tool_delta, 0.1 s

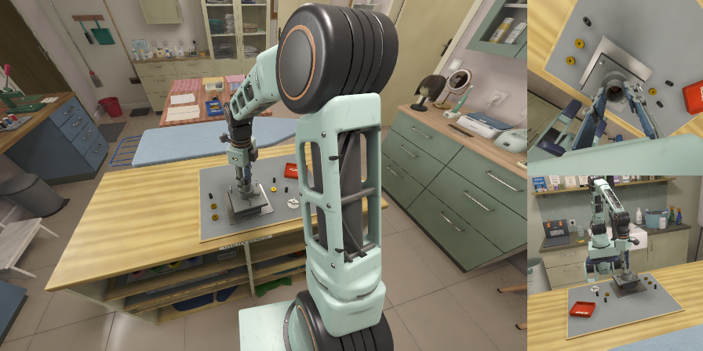R -71 509 490, 0 100 0, 37 0 93, 38. Base. Camera 649, 0 69 72, 100 0 0

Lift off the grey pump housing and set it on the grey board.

R500500495500500500493
